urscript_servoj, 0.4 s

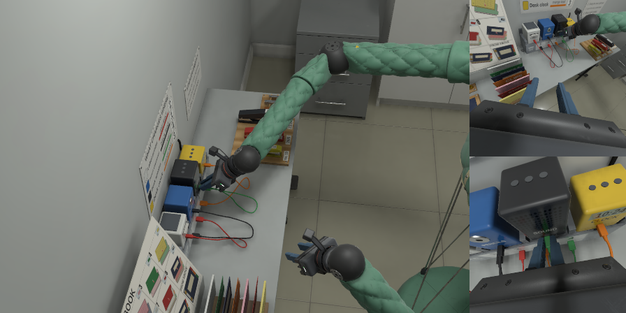R joints 78 21 -95 81 -146 63 79, 998 6 110, 71 -2 -70, -3 -100 0, 11. L joints 12 47 10 126 -105 80 -12, 674 391 313, 58 -53 -62, -67 -74 0, 36. Torso joints 734. Base. Camera 676 1388 1724, 11 -68 -72, -99 -12 -3
servoj([1.3544, 0.3668, -1.6649, 1.4090, -2.5448, 1.0961, 1.3863]) # right
rq_move(230) # right
servoj([0.2049, 0.8193, 0.1686, 2.2031, -1.8403, 1.3943, -0.2102]) # left
rq_move(171) # left
set_torso([0.734])
set_base([0.000, 0.000, 0.0000])

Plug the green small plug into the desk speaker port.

servoj([1.3527, 0.3587, -1.6633, 1.3845, -2.5554, 1.0803, 1.3826]) # right
rq_move(255) # right
servoj([0.2061, 0.8188, 0.1668, 2.2007, -1.8407, 1.3940, -0.2112]) # left
